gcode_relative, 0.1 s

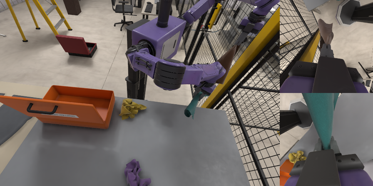R 422 -76 1041, 0 0 -100, 100 -1 0, 27. L 444 233 1282, 0 0 -100, -100 1 0, 2. Base. Camera 421 -684 1657, -36 51 -78, 78 63 4

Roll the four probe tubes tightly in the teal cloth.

T1 G91 G1 X0.0 Y0.0 Z0.0 A0.0 B0.0 C0.0 S21.1
T2 G91 G1 X0.0 Y0.0 Z0.0 A0.0 B0.0 C0.0 S0.0
M100 (base) 1.6 0.0 0.0
